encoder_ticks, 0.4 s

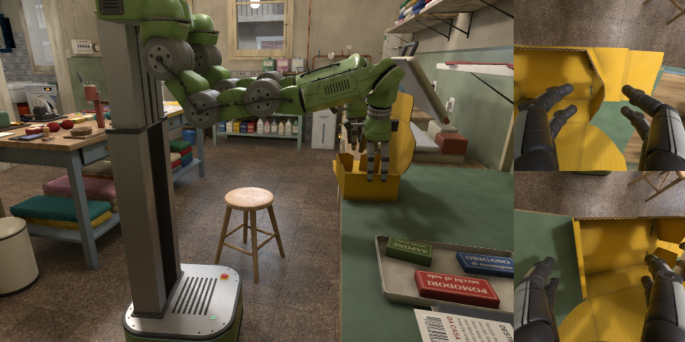R joints 7 37 53 17 66 -133 -42, 664 -202 931, 5 28 -96, 3 96 28, 126, tips 18 -74 147, 18 74 146, -18 74 146, -18 -74 147. L joints -18 43 46 20 45 -128 -29, 665 16 936, 10 -1 -100, 4 100 -1, 70, tips 18 40 147, 18 -46 147, -18 -43 147, -18 43 147. Torso joints 634. Base. Camera 405 -1128 1218, -8 94 -33, 100 8 0
2131,2466,2653,2241,2797,534,1575,126,18,-74,147,18,74,146,-18,74,146,-18,-74,147,1847,2533,2570,2270,2559,588,1721,70,18,40,147,18,-46,147,-18,-43,147,-18,43,147,634,0,0,2048

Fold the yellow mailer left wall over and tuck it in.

2076,2449,2691,2242,2770,535,1624,126,18,-73,147,18,74,147,-18,74,146,-18,-74,147,1953,2315,2736,2415,2687,576,1515,113,18,61,147,18,-67,147,-18,-64,147,-18,64,147,634,0,0,2048
